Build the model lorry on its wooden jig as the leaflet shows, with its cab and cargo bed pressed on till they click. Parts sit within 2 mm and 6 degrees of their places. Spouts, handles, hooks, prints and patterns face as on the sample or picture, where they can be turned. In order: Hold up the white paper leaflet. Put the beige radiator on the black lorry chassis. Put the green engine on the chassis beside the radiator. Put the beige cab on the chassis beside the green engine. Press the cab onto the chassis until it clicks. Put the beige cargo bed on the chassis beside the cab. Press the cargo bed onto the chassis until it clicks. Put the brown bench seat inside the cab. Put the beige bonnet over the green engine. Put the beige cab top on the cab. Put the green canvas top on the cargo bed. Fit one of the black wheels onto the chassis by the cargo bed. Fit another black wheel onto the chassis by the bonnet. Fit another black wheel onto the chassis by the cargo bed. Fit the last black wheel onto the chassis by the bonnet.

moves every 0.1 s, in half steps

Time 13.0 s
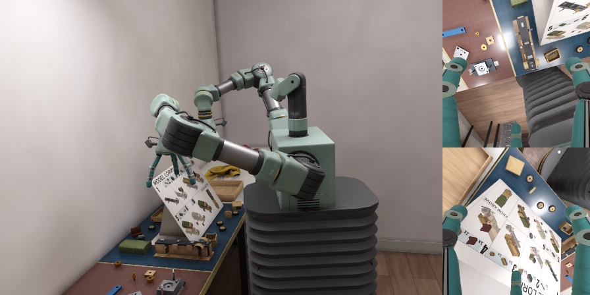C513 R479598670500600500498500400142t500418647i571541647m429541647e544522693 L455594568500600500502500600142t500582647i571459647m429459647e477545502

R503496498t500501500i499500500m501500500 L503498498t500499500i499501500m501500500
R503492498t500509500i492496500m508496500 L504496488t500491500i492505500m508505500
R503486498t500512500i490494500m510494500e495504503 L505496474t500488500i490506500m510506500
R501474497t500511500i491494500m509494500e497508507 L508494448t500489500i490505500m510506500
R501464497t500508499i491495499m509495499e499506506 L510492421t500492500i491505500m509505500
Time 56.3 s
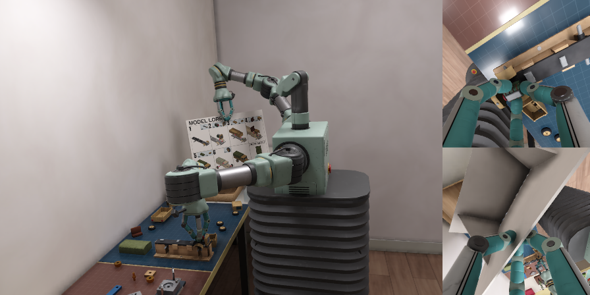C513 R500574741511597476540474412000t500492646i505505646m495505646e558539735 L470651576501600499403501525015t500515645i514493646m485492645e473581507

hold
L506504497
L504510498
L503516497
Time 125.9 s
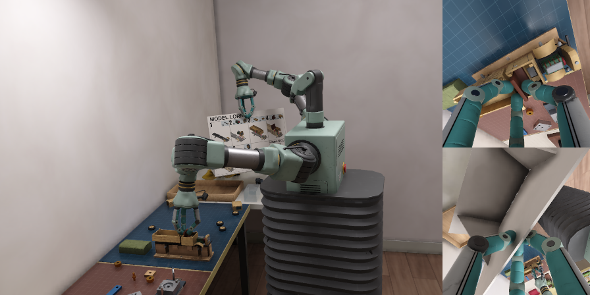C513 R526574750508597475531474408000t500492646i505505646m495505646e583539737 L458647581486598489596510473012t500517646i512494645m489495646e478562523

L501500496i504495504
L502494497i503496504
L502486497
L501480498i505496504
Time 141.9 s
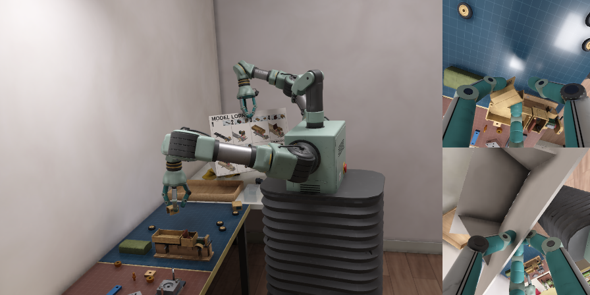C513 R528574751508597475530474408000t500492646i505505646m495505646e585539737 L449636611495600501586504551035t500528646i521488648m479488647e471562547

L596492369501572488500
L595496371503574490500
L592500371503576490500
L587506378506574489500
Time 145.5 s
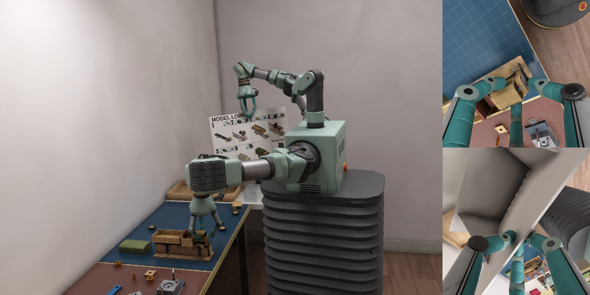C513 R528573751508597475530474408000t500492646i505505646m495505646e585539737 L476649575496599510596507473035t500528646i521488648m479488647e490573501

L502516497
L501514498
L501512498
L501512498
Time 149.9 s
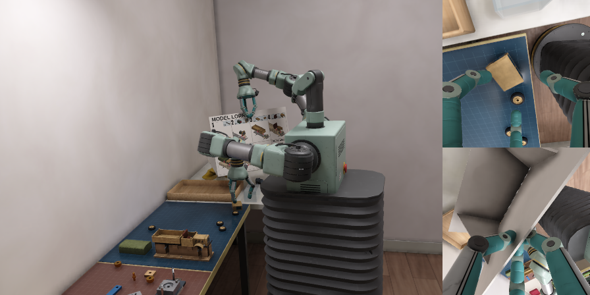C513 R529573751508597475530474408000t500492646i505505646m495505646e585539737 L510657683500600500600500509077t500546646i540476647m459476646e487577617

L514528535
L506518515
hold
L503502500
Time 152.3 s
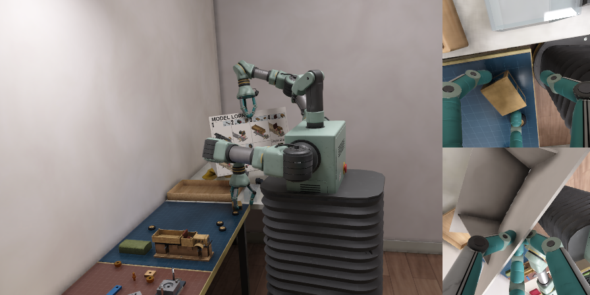C513 R528573751508597475530474408000t500492646i505505646m495505646e585539737 L511666686500600500599500511077t500546646i540476647m459476646e490585622

hold
L501500496
hold
hold
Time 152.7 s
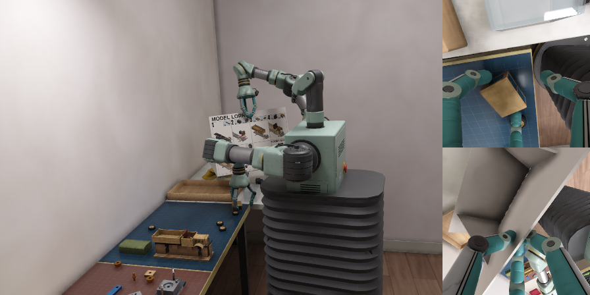C513 R528573751508597475530474408000t500492646i505505646m495505646e585539737 L511667686500600500599500511077t500546646i540476647m459476646e490585622

hold
hold
hold
hold
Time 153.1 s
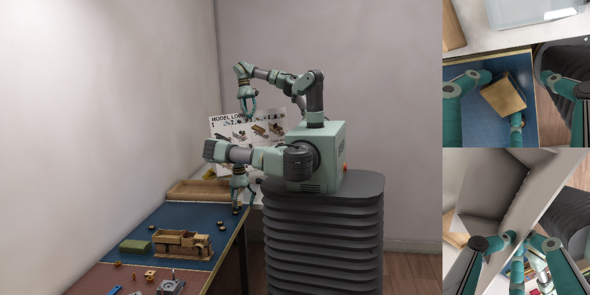C513 R528573751508597475530474408000t500492646i505505646m495505646e585539737 L511667686500600500599500511077t500546646i540476647m459476646e490585622

L501498498
hold
hold
hold
L502496497i493505500m507505500
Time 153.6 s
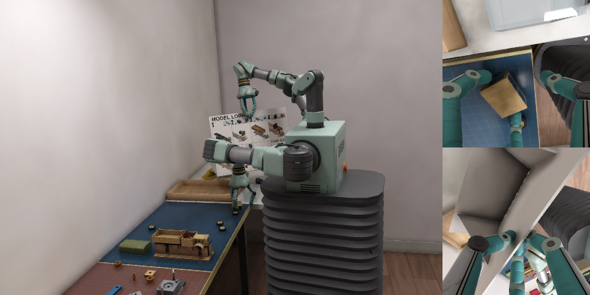C513 R528573751508597475530474408000t500492646i505505646m495505646e585539737 L511667686500600500599500511077t500546646i540476647m459476646e490586622

hold
Li493504500m507504500
Li496502500m504502500
Li494502500m507502500
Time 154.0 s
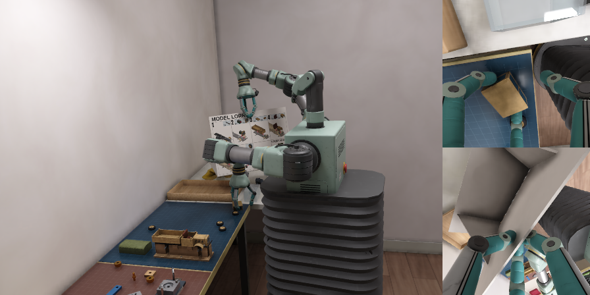C513 R528573751508597475530474408000t500492646i505505646m495505646e585539737 L511667686500600500599500511069t500546646i535480647m464480647e490585622

Li492503499m508503499
Li490503499m509502499
Li489502498m511502499
Li488501498m512501498
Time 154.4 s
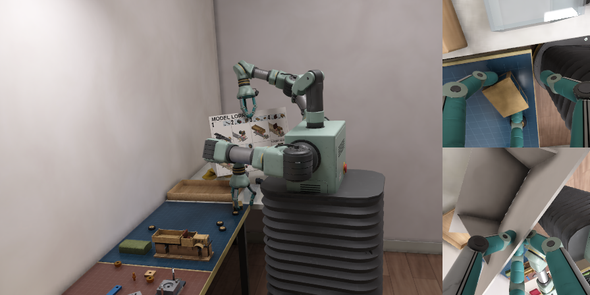C513 R528573751508597475530474408000t500492646i505505646m495505646e585539737 L511667686500600500599500511067t500546646i534482647m465481647e490585622

hold
hold
L500482490501502498500
L496468482501504498500
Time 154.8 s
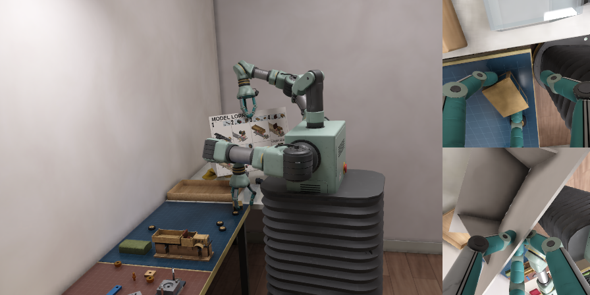C513 R528574751508597475530474408000t500492646i505505646m495505646e585539737 L511666686500600500599500510067t500546646i534481647m465481647e490585622

L484452455502506497500
L474444425502510497500
L458440393504512495500
L449440371502514494500e427460377
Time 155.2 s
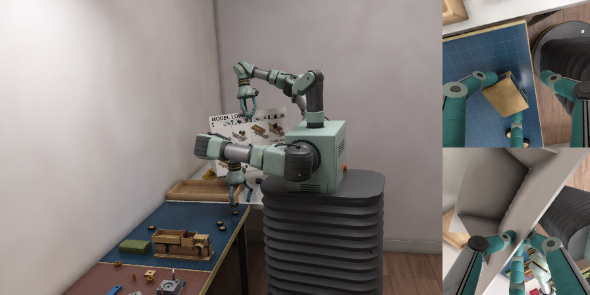C513 R528573751508597475530474408000t500492646i505505646m495505646e585539737 L506658675502600501600498505067t500546646i534481647m465481647e483579613

L444442358502514494500
L442446351502514494500
L442448348502512494500
L442452348502512494500
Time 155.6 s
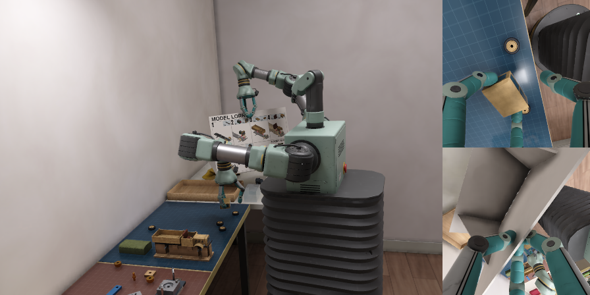C513 R528573751508597475530474408000t500492646i505505646m495505646e585539737 L496650652505600503600495498067t500546646i534481647m465481647e472573589

L441454345502512494500
L441458345502512494500
L438460346501514496500
L440462344501514496500
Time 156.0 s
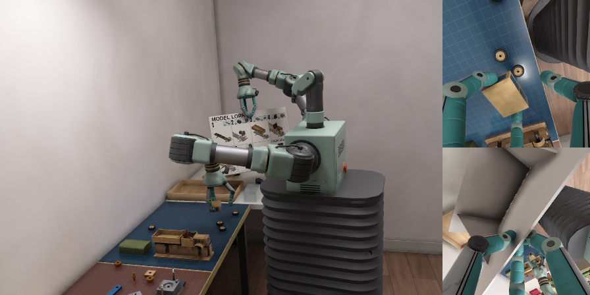C513 R528573751508597475530474408000t500492646i505505646m495505646e585539737 L487643628508600504599492491067t500546646i534481647m465481647e469568562

L438462346504514495500
L440466344504512495500
L440468344504512495500
L440472347502512494500
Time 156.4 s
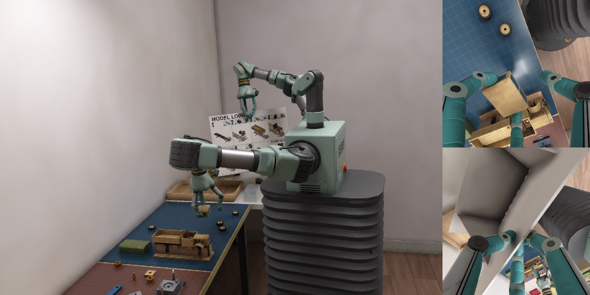C513 R528573751508597475530474408000t500492646i505505646m495505646e585539737 L477638604511599505598490484067t500546646i534481647m465481647e473565535

L442478351502514494500
L445484361504514495500
L452494378504512495500
L460504400502512497500
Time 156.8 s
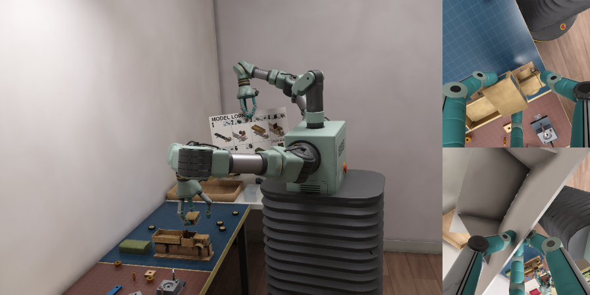C513 R528573751508597475530474408000t500492646i505505646m495505646e585539737 L468636583515599507596487477067t500546646i534481647m465481647e482567515

L473514430
L484520458501506498500
L493516480
hold
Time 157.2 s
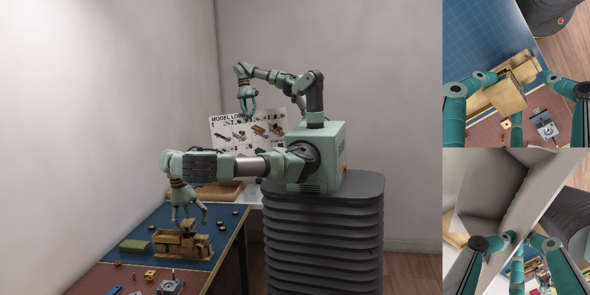C513 R528573751508597475530474408000t500492646i505505646m495505646e585539737 L465639577516598507595486473067t500546646i534481647m465481647e485569509

hold
hold
hold
hold
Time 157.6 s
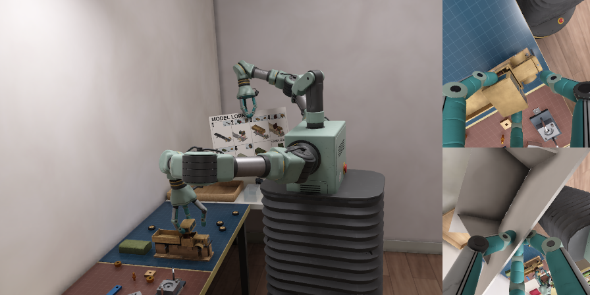C513 R528573751508597475530474408000t500492646i505505646m495505646e585539737 L465639576516598507595486473067t500546646i534481647m465481647e485569509

hold
L503498500
hold
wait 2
L500500500
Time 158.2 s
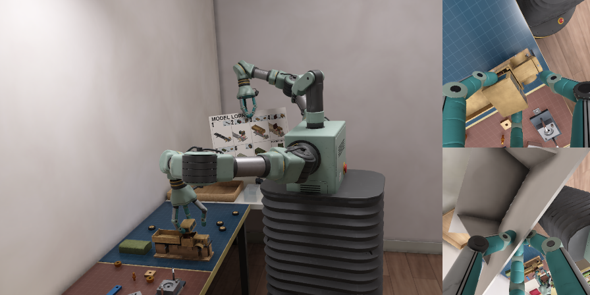C513 R528573751508597475530474408000t500492646i505505646m495505646e585539737 L465639577516598507595486473067t500546646i534481647m465481647e485569509

L500500500500498500500
L500500500
L500500500502496501500
L501508498
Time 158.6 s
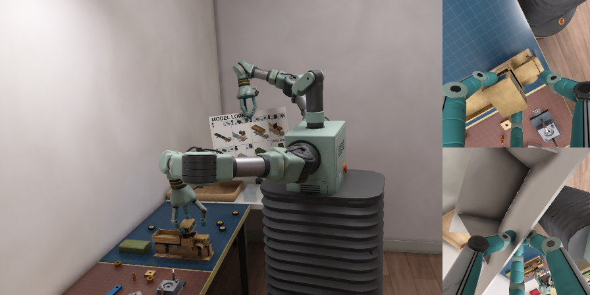C513 R528573751508597475530474408000t500492646i505505646m495505646e585539737 L465640577516598507596486475067t500546646i534481647m465481647e485570509

L501516498
L502520497500500500500
L502518497
L503512500
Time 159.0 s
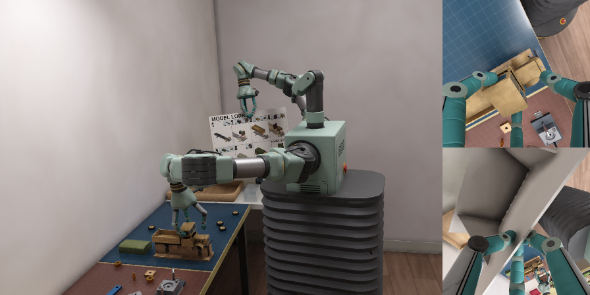C513 R528573751508597475530474408000t500492646i505505646m495505646e585539737 L465643577516598507596486475067t500546646i534481647m465481647e484571509

L506506502
L509502502499500502500
L509500502499500504500
L509504502496500512500
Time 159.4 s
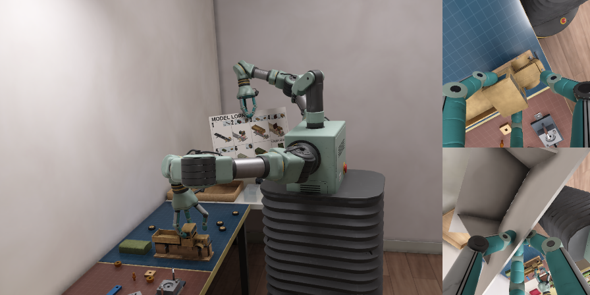C513 R528573751508597475530474408000t500492646i505505646m495505646e585539737 L466644578515599507596487475067t500546646i534481647m465481647e484571510

L510508503492498521500
L512512501491498526500
L509512502491500526500
L506512499
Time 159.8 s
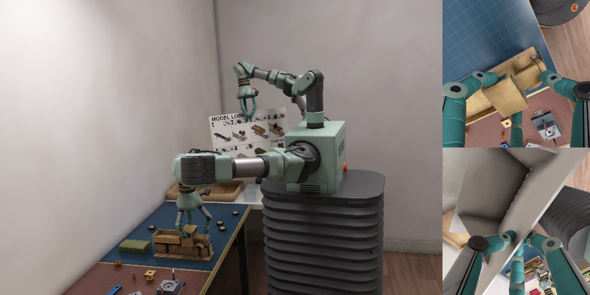C513 R528573751508597475530474408000t500492646i505505646m495505646e585539737 L466646578502600502597499476067t500546646i534481647m465481647e484571510

L503510500
hold
hold
L502504497500500500500
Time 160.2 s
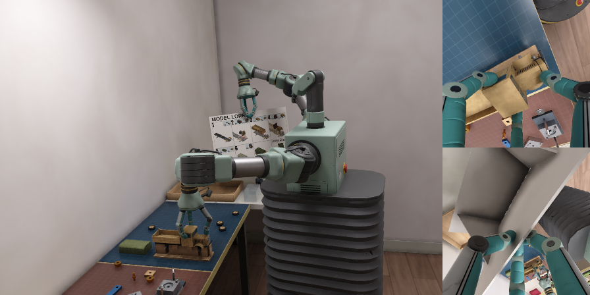C513 R529573751508597475530474408000t500492646i505505646m495505646e585539737 L466647578499600501597501476067t500546646i534481647m465481647e483571511

hold
hold
hold
Li508495500m492495500
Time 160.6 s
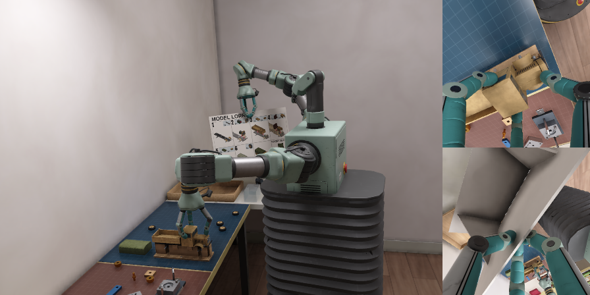C513 R529574751508597475530474408000t500492646i505505646m495505646e585539737 L466647578499600501597501476067t500546646i534481647m465481647e483571511

Li509495500m491495500
Li510494500m490494500
Lm494497500
Lt500501500i501500500m500499500
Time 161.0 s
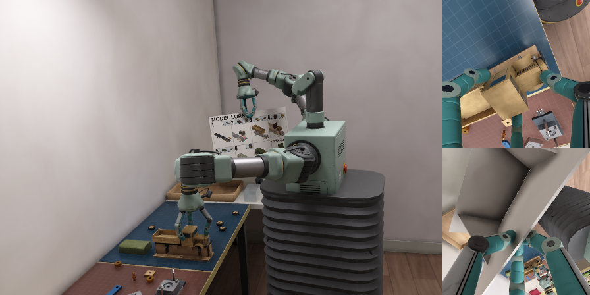C513 R528574751508597475530474408000t500492646i505505646m495505646e585539737 L466647578499600501597501476082t500546646i544475647m456476647e483571511

Lt500501501i498501500m503501500
Li497502500
hold
Lm501501500
Lt500500499
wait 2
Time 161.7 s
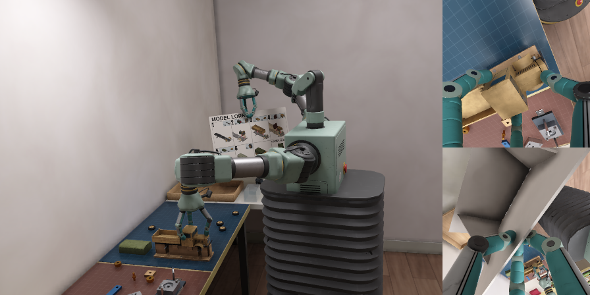C513 R528573751508597475530474408000t500492646i505505646m495505646e585539737 L466647578500600501597501476078t500547646i541477647m459477647e483571511

L501482498t500508500i507495499m494495499
L498464499500496500500e501478506
L481448506500480500500
L459444511500460500500
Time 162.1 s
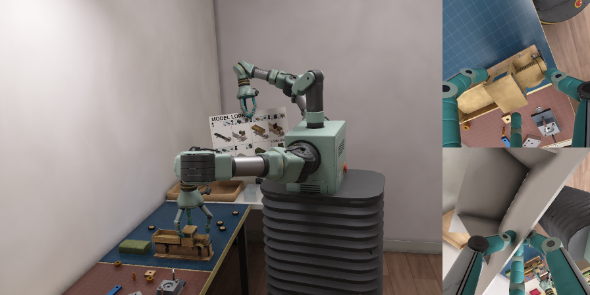C513 R528573751508597475530474408000t500492646i505505646m495505646e585539737 L466643578499600501598501478091t500554647i547473646m454473646e484569511

L424458521500438500500m499500500
L395478526500422500500
L377498530500414500500
L367514530500412500500
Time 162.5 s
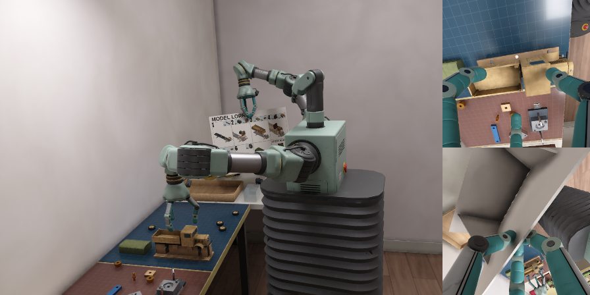C513 R529574751508597475530474408000t500492646i505505646m495505646e585539737 L451639582500600500599500516093t500555647i548473646m453473646e480567518

L366526532502412501500
L364534530502412501500
L367542530500412503500
L370548530499414502500
